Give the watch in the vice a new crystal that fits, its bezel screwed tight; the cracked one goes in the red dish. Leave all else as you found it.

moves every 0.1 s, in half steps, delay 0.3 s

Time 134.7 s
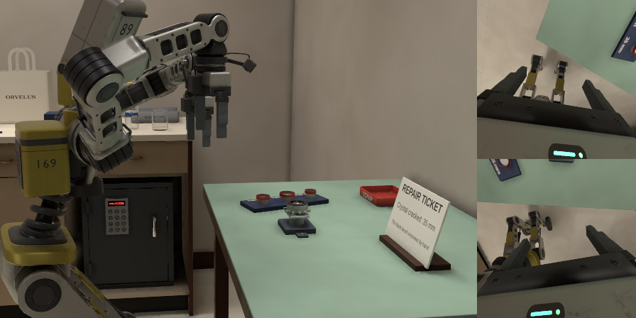C511 R485548569500600500542500409110e435516522 L472569657500600500542500409110e439532719

hold
B500500497
B500500488
B500500476
B500500464
R498500498 L500500498 B500500453
B500500444
B501500437
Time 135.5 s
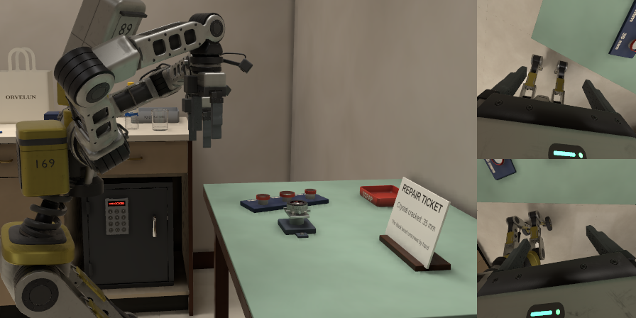C511 R482548564500600500537500407110e431516520 L473569654500600500538500407110e442532717

B501500430
B500500426
L500500498 B500500423
R498500498 B500500423
B501500424
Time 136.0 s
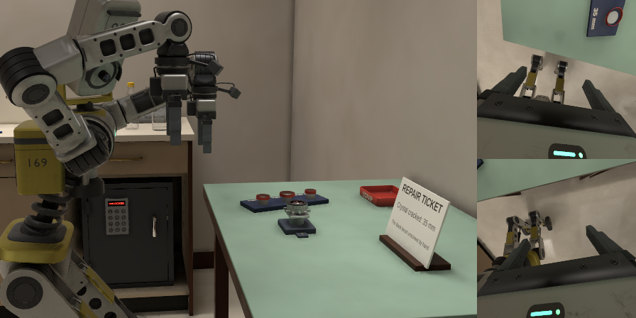C511 R465548545500600500515500401110e407516514 L478569634500600500515500401110e461532704

R500500500 B501500428
B500500434
B500500441
B500500449
L500500502 B500500458
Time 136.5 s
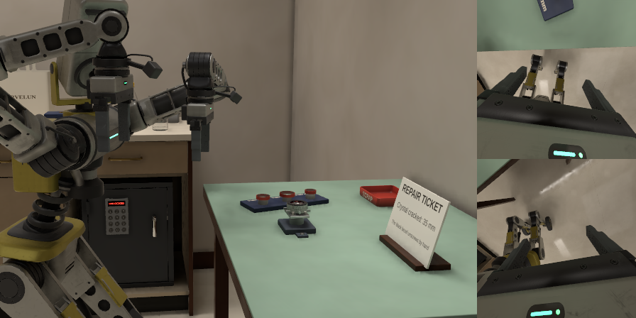C511 R439548528500600500487500401110e375516514 L476569609500600500487500401110e480532681

R502500500 B500500470
B500500482
L502500502 B502500492
R502500502 B511500494
B526500488
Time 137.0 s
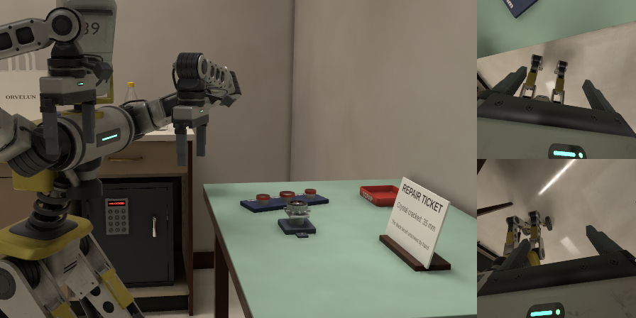C511 R423548522500600500471500404110e355516519 L472569596500600500471500404110e489532665

B541499480
B549499475
B547499476
B537499481
B521500489
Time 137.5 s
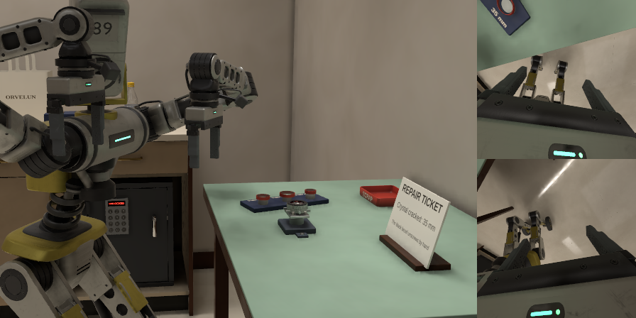C511 R430548517500600500466500406110e360516518 L483569589500600500466500406110e500532658

hold
hold
hold
hold
hold
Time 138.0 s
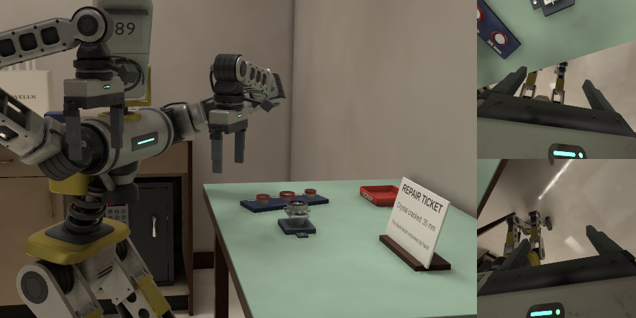C511 R438548511500600500462500408110e369516515 L494569580500600500462500408110e517532646

hold
R498514506501496488500 L505500514e501490518
R499532512501490476495 L512502531e502482540
R503550522502484470500e457586475 L519502553e508490561
R508566531506478468496e455586487 L526502574
R525582546518466475500e477580479 L531502588
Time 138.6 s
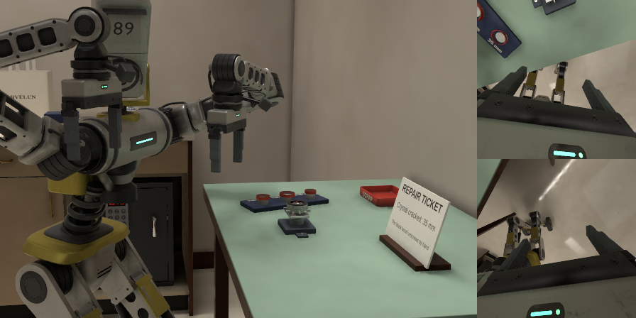C511 R437550511503600500463501407110e367518515 L494569581500600500462500408110e517531648

R543594559531456486495e517570457 L535504594
R556588563532450498500e562564430 L537506590e494506600
R558572564524446505497e603574412 L535504588e484502597
R555554557514458509500 L529502584e483510589
R551536547504478506500e642618436 L529504580
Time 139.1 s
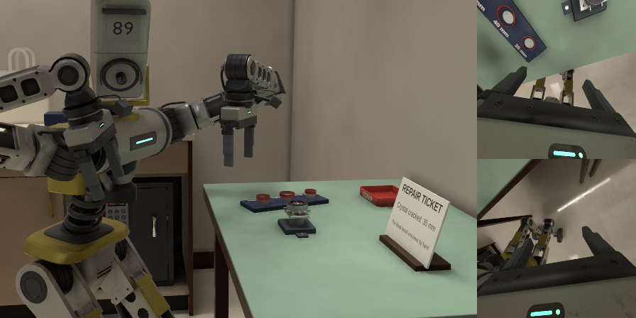C511 R442569521525595518490521403096e361540507 L501570601500600499462499408110e519532669

R554524543496498508496e646600463 L526502570
R559514548489528513500 L519500551
R567508550487556519496e652532497 L514502535
R565506550492578526500e622482505 L507502518
R561502548498594528500e596462510
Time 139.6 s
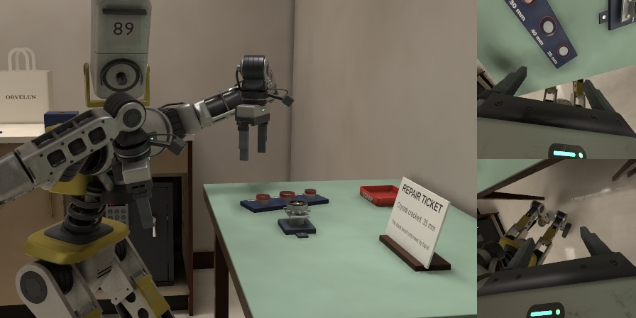C511 R457583536511594533516531406089e395565489 L509571623500600499462499408110e515536693

R558500543500602526500e579462513
R556500539503604524495e567460516
R554500535503604522500e563468520
R552500531503604522500e561476524 Le500502500
R552500529501604522500
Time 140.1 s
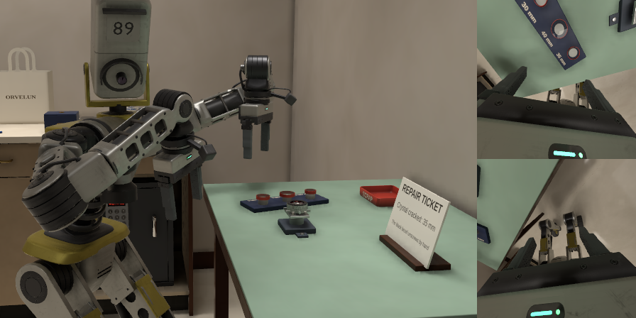C511 R474584549507598520444521420085e427563490 L511571628500600500462500408110e513538697

R552498529499606520496
R552498527497606518500
R553498525497606516500
R553496523497606516500
R553496523495606514495
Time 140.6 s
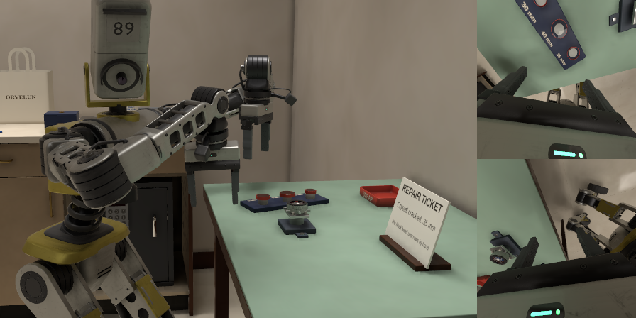C511 R489584558503599515400503504076e444556497 L511571628500600500462500408110e513538697

R553496523493606512500
R553498521493608512500
R553498521495608510500
R553496521494608508496
R551496519494608506500e529472544
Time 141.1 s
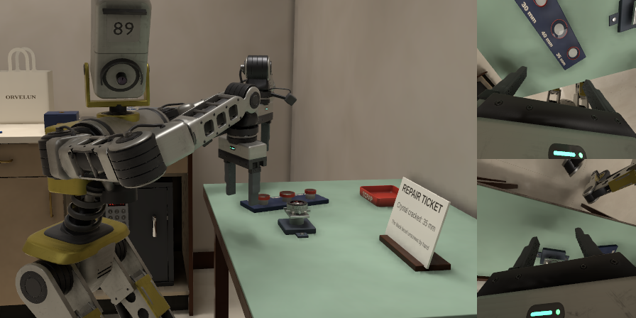C511 R503583564501600508449493586071e457549508 L511571628500600500462500408110e513538697

R551496519494608504500
R553496519496608504500
R553496519496608502496
R551498519496608500500
R549496519496604500500
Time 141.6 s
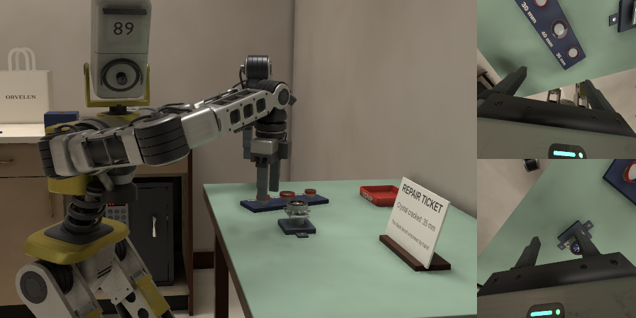C511 R517582569498600503546498589067e467543520 L511571628500600500462500408110e513538697

R541496514496588498500
R531498512496566498500
R518498505498536498500
R506500502500512498500
hold
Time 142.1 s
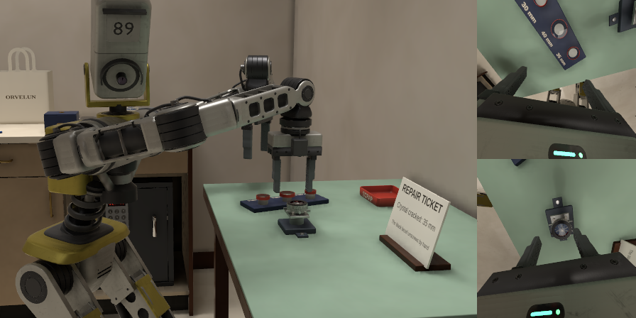C511 R531581574499600500599501514063e473539533 L511571628500600500462500408110e513538697

hold
R498510498500508500500
R498520496500520500500
R498528496500528500500
R498530498500530500500
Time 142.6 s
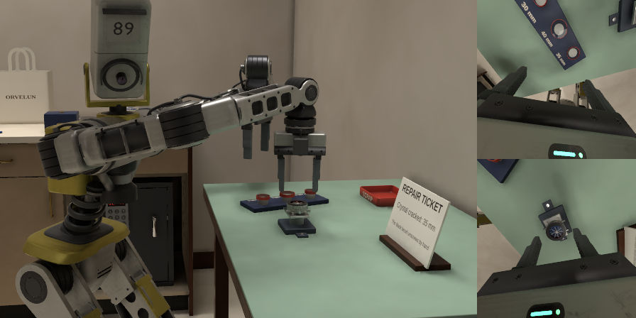C511 R533581575500600500600500497063e474539536 L511571628500600500462500408110e513538697

R498526498500528500500
R500520498500524500500
R500512500500514500500
hold
hold
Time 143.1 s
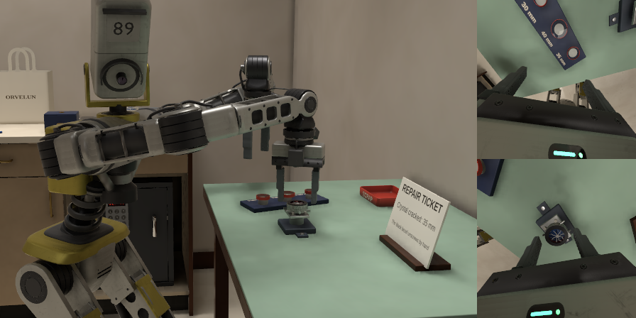C511 R533588574500600500596500474063e474542533 L511571628500600500462500408110e513538697

R500500500500500500460
R500500500500500500460
R500500500500500500460
R500500500500500500490
R500500500500500500490
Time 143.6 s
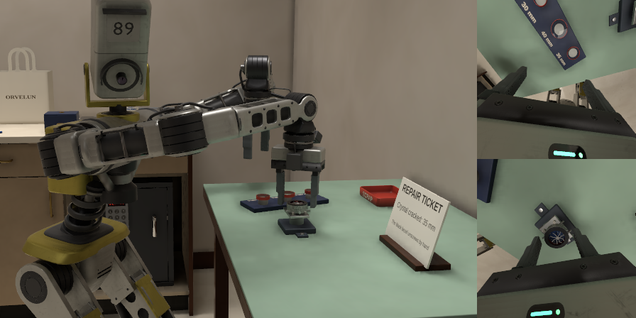C511 R533589574500600500595500468063e474542533 L511571628500600500462500408110e513538697

R500500500500500500490
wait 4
R500500500500456500500
R500500500500412500500
R500500500500396500500
R500500500500396500500
R500500500500394500500
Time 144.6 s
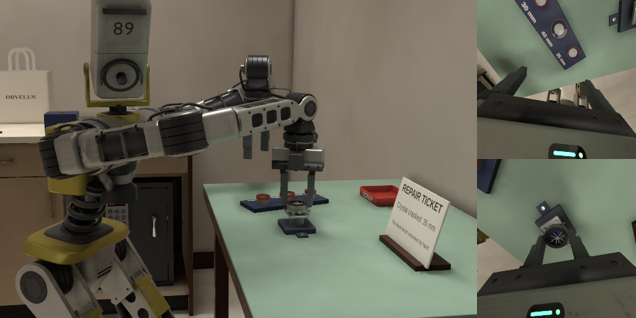C511 R533589574500600500599500488044e474543533 L511571628500600500462500408110e513538697

R500500500500394500500
R500500500500396500500
R500500500500396500500
R500500500500396500500
R500500500500396500500
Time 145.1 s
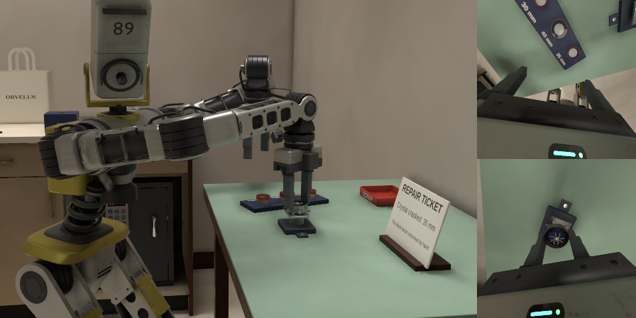C511 R533589574500600500565500576044e474544533 L511571628500600500462500408110e513538697

R500500500500396500500
R500500498500396500500
R500500498500396500500
R500500498500396500500
R500500498498394500500
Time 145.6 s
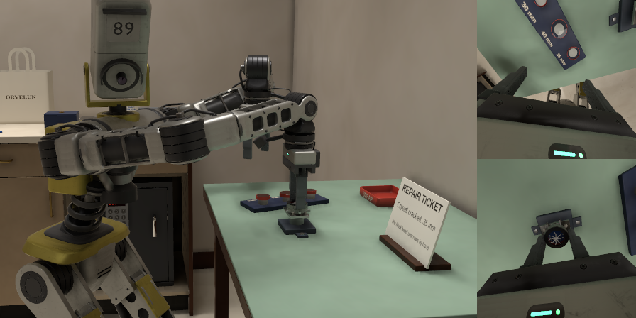C511 R533589574500600500474500597044e475546533 L511571628500600500462500408110e513538697

R500500498498394500500
R500500498500396500500
R500500498500396500500
R500500498500396500500
R500500498500396500500
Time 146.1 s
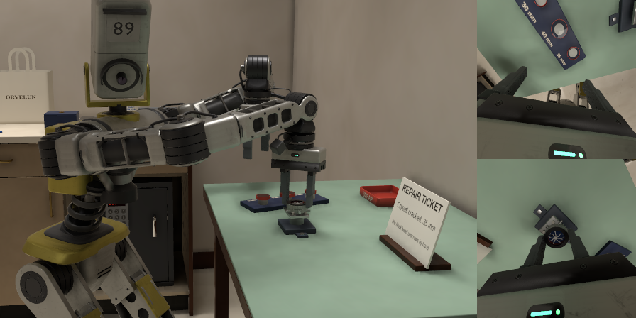C511 R533589574500600500405500532044e475547533 L511571628500600500462500408110e513538697

R500500498500396500500
R500500498500396500500
R500500498500396500500
R500500498500396500500
R500500498500396500500
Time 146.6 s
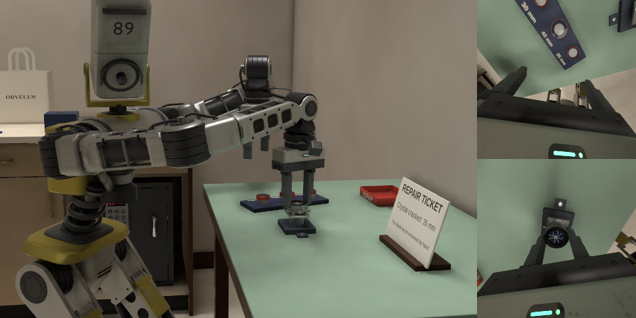C511 R533589574500600500420500440044e475548533 L511571628500600500462500408110e513538697

R500500498500396500500
R500500498500394500500
R500500498500402500500
R500500500500438500500
hold
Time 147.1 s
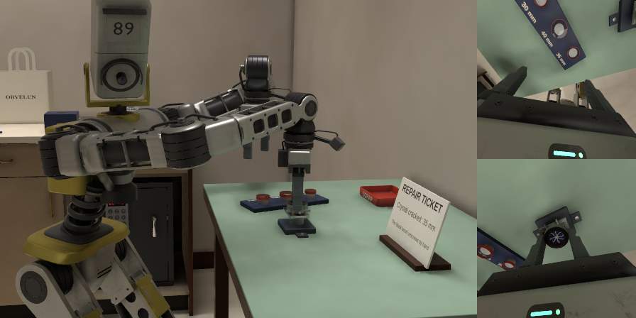C511 R533589574500600500505500400044e475548533 L511571628500600500462500408110e513538697

hold
hold
R500500500500500500510
R500500500500500500508
hold
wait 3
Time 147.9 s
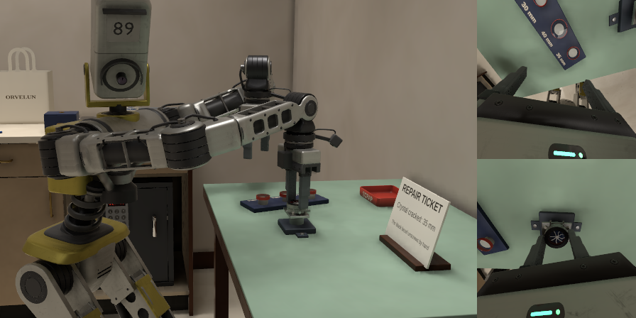C511 R533589574500600500541500409044e475549533 L511571628500600500462500408110e513538697

R500500500500524500500
R500500500500568500500
R500500500500598500500
R500500500500608500500
R500500500500610500500
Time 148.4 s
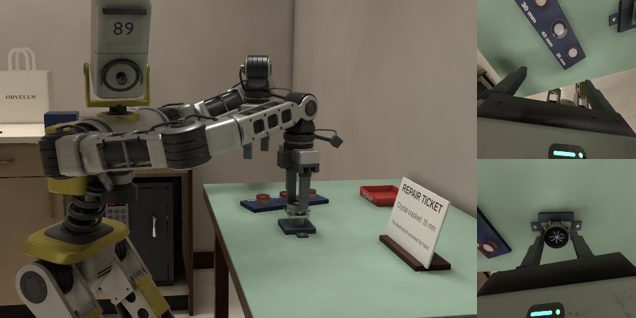C511 R533589574500600500528500404052e475549533 L511571628500600500462500408110e513538697

R500498500500610498500
R500498500500610498500
R500500500500610500500
R500500498500610500500
R500500500500610500500
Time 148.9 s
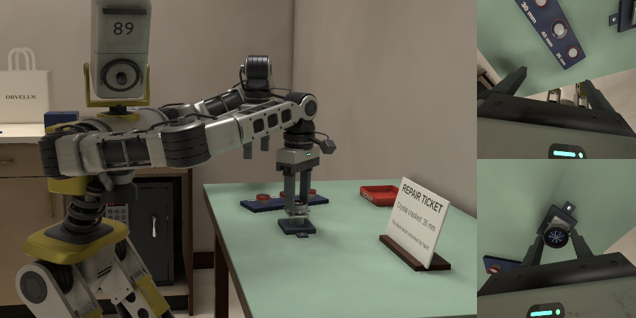C511 R533589574500600500434500425052e475548533 L511571628500600500462500408110e513538697

R500500500500610500500
R500500500500610500500
R500500500500610500500
R500500500500610500500
R500500500500610500500
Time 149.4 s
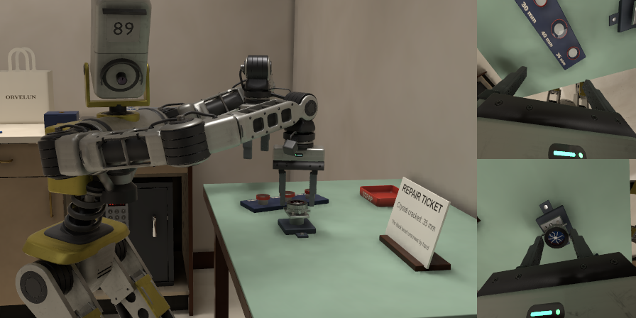C511 R533589574500600500402500518052e475547533 L511571628500600500462500408110e513538697

R500500500500610500500
R500500500500610498500
R500500500500610498500
R500500500500584500500
R500500500500542500500
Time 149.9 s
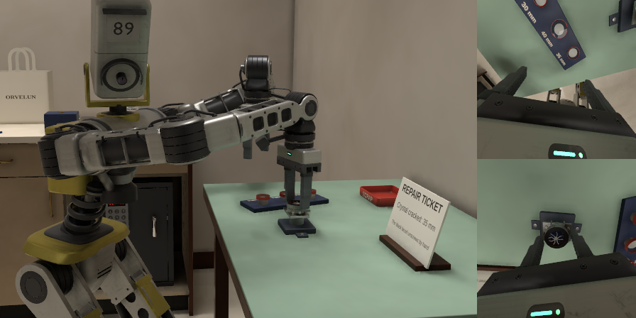C511 R533589574500600500465500594052e475546533 L511571628500600500462500408110e513538697

hold
hold
R500500500500498500460
R500500500500498500460
R500500500500500500460
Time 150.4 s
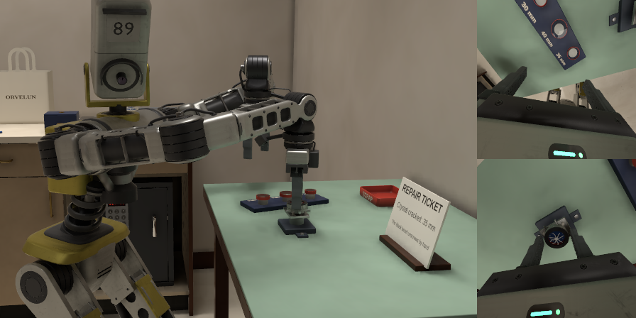C511 R533589574501600500514500599052e474545533 L511571628500600500462500408110e513538697

R500500498500500502490
R500500498500476502490
R500500498500432500490
R500500500500400500500
R500500500500392500500
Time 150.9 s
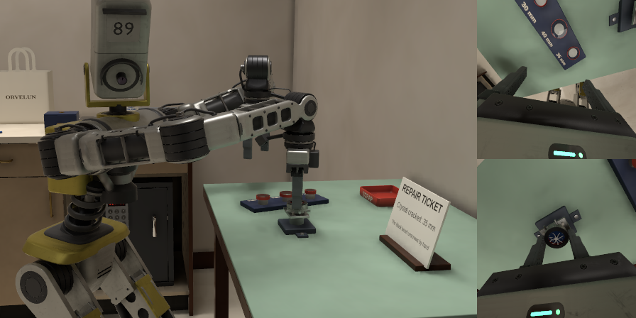C511 R533589574500600500511500599044e475545533 L511571628500600500462500408110e513538697

R500500500500390500500
R500500500500390500500
R500500500500390500500
R500500500500390500500
R500500500500390500500
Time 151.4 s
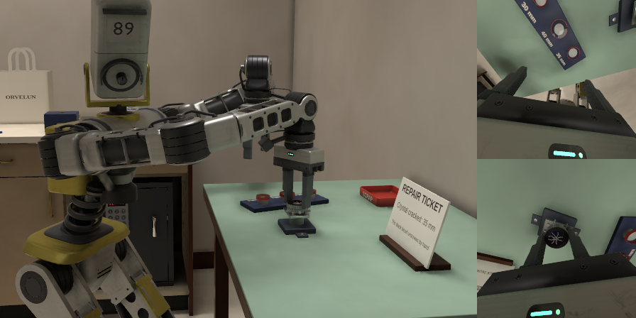C511 R533589574500600500427500569044e475546533 L511571628500600500462500408110e513538697

R500500500500390500500
R500500500500390500500
R500500500500390500500
R500500500500390500500
R500500500500390500500
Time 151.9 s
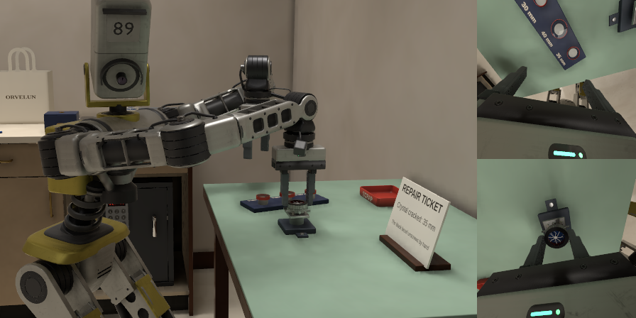C511 R533589574500600500404500473044e475547533 L511571628500600500462500408110e513538697

R500500500500390500500
R500500500500390500500
R500500500500390500500
R500500500500390500500
R500500498500414500500
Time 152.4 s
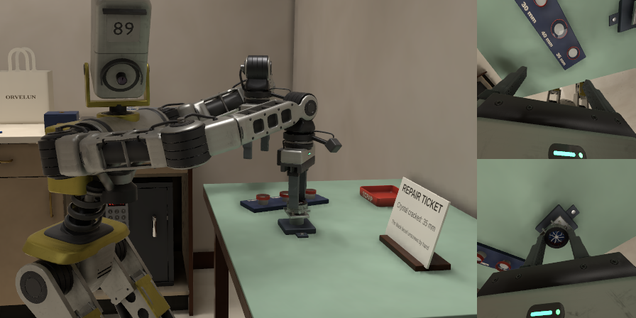C511 R533589574500600500473500404044e475548533 L511571628500600500462500408110e513538697

R500500498500458500500
hold
hold
R500500498500500500510
R500500498500500500508
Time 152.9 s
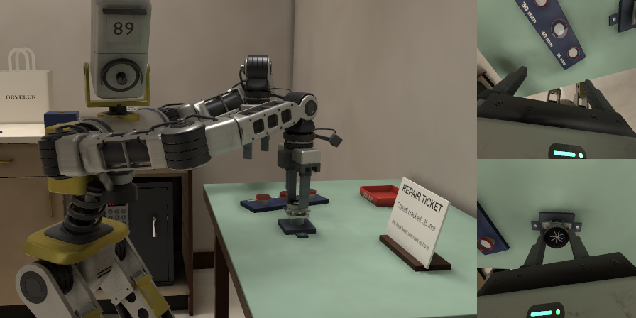C511 R533589574500600500541500409044e475549533 L511571628500600500462500408110e513538697

hold
hold
R500500502500508500500
R500500502500546500500
R500500500500586500500
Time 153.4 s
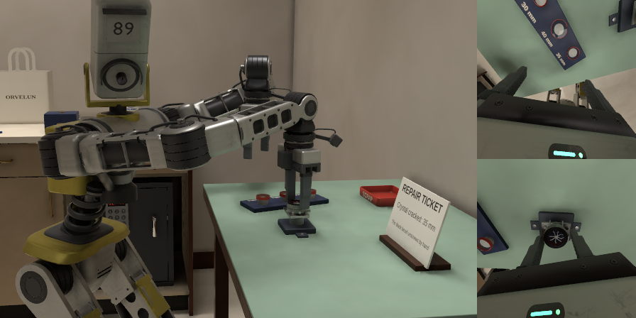C511 R533589574500600500541500409052e475549533 L511571628500600500462500408110e513538697

R500500500500604500500
R500500500500608500500
R500500500500610500500
R500500500500610500500
R500500500500610500500
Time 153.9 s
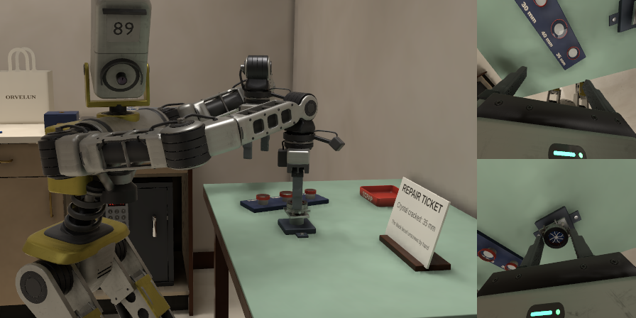C511 R533589574500600500480500402052e475548533 L511571628500600500462500408110e513538697

R500500500500610500500
R500500500500610500500
R500500500500610500500
R500500500500610500500
R500500500500610500500
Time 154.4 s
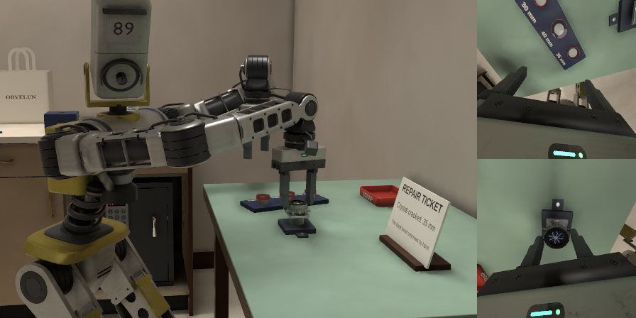C511 R533589574500600500406500467052e475548533 L511571628500600500462500408110e513538697

R500500500500610500500
R500500500500610498500
R500500500500610498500
R500500500500610500500
R500500500500610500500
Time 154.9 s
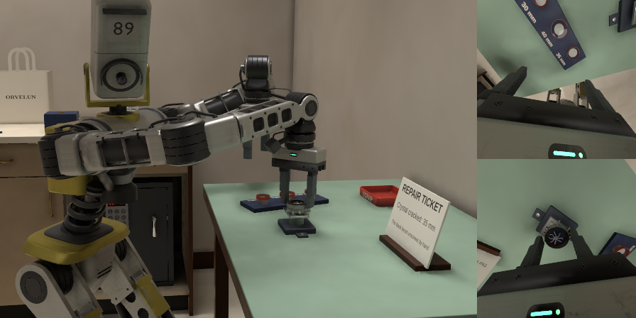C511 R533589574500600500423500564052e475547533 L511571628500600500462500408110e513538697

R500500500500602500500
R500498500500564500500
hold
hold
R498500500500500500460
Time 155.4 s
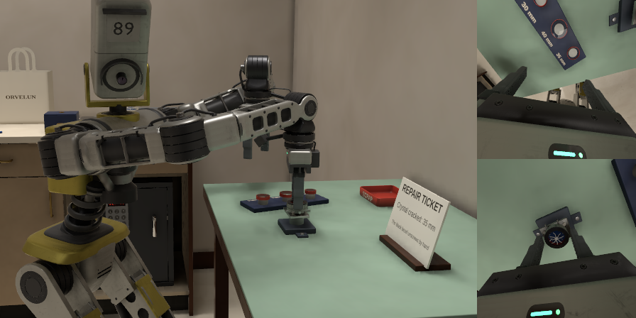C511 R533589574500600500508500600052e475546533 L511571628500600500462500408110e513538697

R498500500500500500460
R500500500500500500490
R500500500500500500490
R500500500500492500490
R500500500500454500500
R500500500500414500500
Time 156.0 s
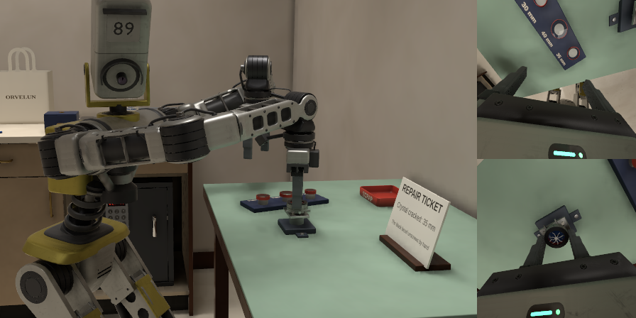C511 R533589574500600500513500599045e475546533 L511571628500600500462500408110e513538697

R498500498500394500500
R498500498500390500500
R500500498500390500500
R500500498500390502500
R500500498500390500500
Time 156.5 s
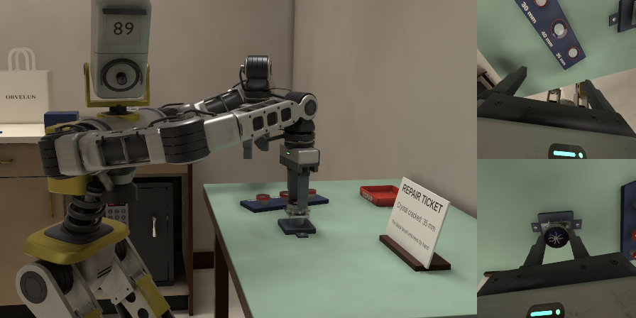C511 R533589574501600500460500592045e475546533 L511571628500600500462500408110e513538697

R500500498500390500500
R500500498500390500500
R500500498500390500500
R500500498498390500500
R500500498498390500500
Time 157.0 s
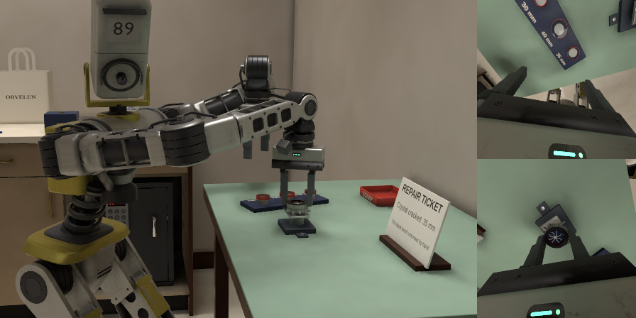C511 R533589574500600500401500513045e475547533 L511571628500600500462500408110e513538697

R500500498500390500500
R500498498500390500500
R500498498500390500500
R500498498500390500500
R500496498500390500500
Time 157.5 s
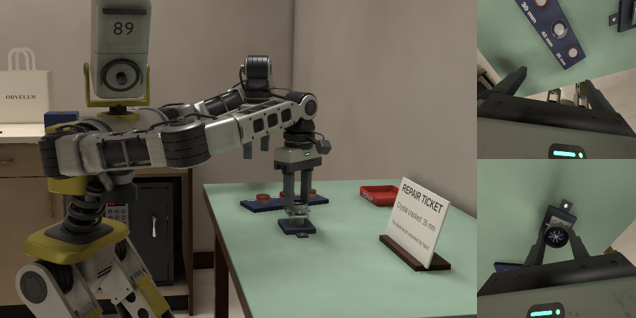C511 R533589574500600500438500422045e475548533 L511571628500600500462500408110e513538697

R500496498500398500500
R500496500500436500500
hold
R500500500
hold
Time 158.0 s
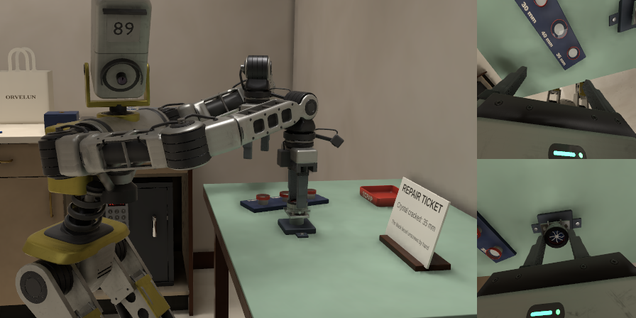C511 R533588574500600500533500405045e475548533 L511571628500600500462500408110e513538697

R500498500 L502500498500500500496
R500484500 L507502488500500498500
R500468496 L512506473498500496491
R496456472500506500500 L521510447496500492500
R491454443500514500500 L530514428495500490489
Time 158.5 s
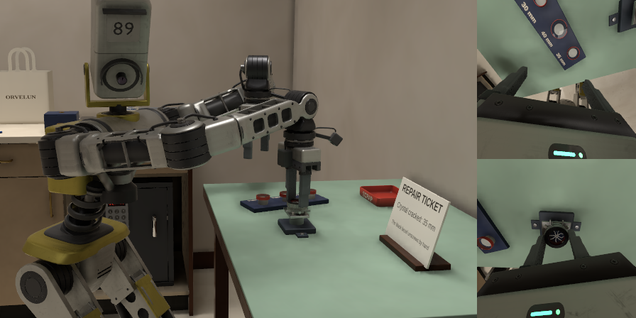C511 R533588574500600500542500409045e475548533 L511571628500600500462500408106e513538697

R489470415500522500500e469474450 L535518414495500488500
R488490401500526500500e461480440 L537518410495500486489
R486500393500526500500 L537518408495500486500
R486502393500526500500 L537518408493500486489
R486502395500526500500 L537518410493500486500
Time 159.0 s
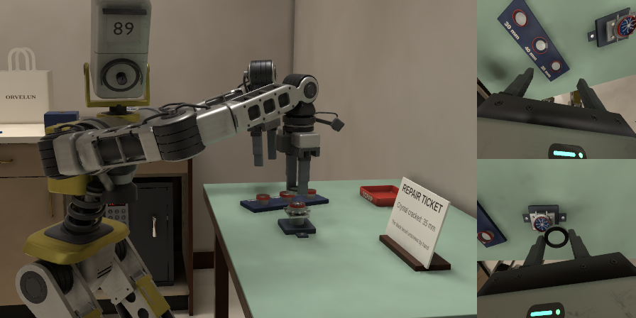C511 R531579563500600500533500406045e471543528 L518574613507600497462500408086e518537684

R486500397498526500500 L537516410493500486491
R486500397498526500500 L537516412493500486500e498498428
R488500403500524500500 L535516418495500488496e494498434
R490500427500518500500 L528510440497500490500
R495500454500512500500 L516506463496500494500
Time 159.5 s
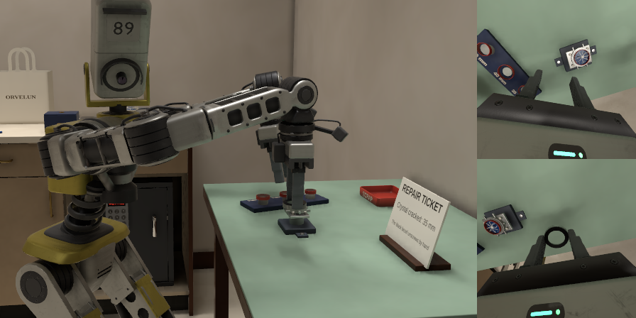C511 R527579534500600500509500400045e461543513 L528579588520598492462500407055e521537664

R497498478498506500500 L509502483
hold
L500500500
hold
hold
